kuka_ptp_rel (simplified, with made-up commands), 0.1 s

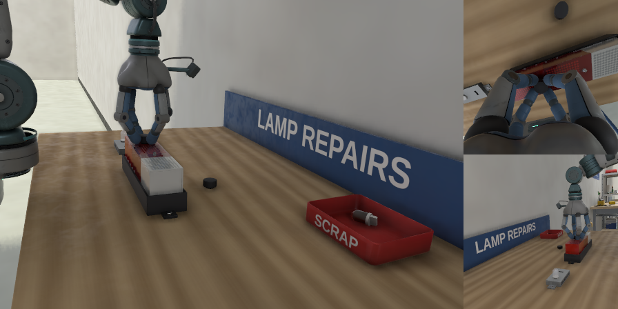R joints 24 -35 -12 128 0 64 163, 461 -20 948, 0 0 -100, -88 -47 0, 22, tips 0 -20 157, 21 0 158, 0 21 158, -21 0 157. Torso joints 528. Base. Camera 340 -815 1130, 36 90 -27, 93 -36 5

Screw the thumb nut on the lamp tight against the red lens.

PTP_REL {A1 2.12, A2 -3.26, A3 0.79, A4 -0.89, A5 0.10, A6 0.11, A7 -6.87}
GRIP(27.7)
SET_thumb({thumb_x 0.0, thumb_y -2.5, thumb_z 0.2})
SET_index({index_x 2.5, index_y 0.0, index_z 0.3})
SET_middle({middle_x 0.0, middle_y 2.6, middle_z 0.2})
SET_ring({ring_x -2.6, ring_y 0.0, ring_z 0.2})
